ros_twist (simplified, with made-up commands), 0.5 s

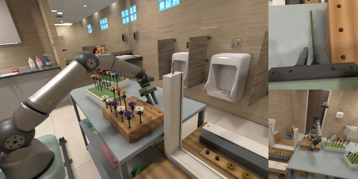R 701 -30 174, 3 -53 -85, -100 -5 0, 28. Base. Camera 195 -580 566, 52 78 -35, 81 -58 -10

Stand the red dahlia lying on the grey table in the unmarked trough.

twist: {linear: {x: 0.001, y: -0.028, z: -0.045}, angular: {x: 0.00, y: 0.00, z: 0.00}}
gripper: {position: 0.028}
cmd_vel: {linear: {x: 0.000, y: 0.000}, angular: {z: 0.000}}
